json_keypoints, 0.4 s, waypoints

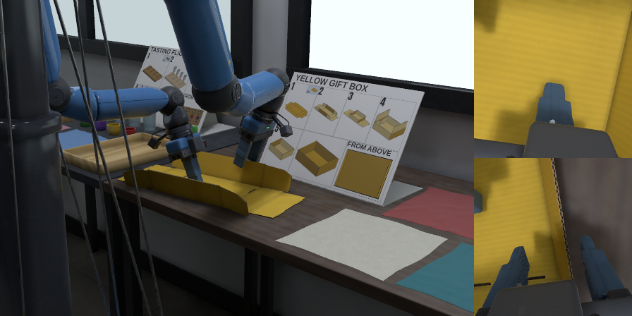R 532 -53 69, -7 33 -94, 100 5 -6, 59. L 421 24 19, 2 -38 -93, -100 -6 0, 0. Base. Camera -770 -973 553, 77 56 -29, 59 -81 1
{"right": {"points": [540.8, -92.2, 182.5, 493.0, -55.3, 71.6, 571.6, -51.1, 67.1]}, "left": {"points": [418.2, 69.5, 130.1, 410.8, 23.7, 19.0, 430.8, 24.8, 19.0]}, "base": [0.0, 0.0, 0.000]}

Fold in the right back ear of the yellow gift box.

{"right": {"points": [545.0, -151.8, 171.1, 500.8, -119.2, 57.4, 579.4, -115.2, 55.2]}, "left": {"points": [418.4, 68.8, 120.5, 410.9, 23.4, 9.3, 430.8, 24.5, 9.3]}, "base": [-0.2, 0.0, 0.000]}
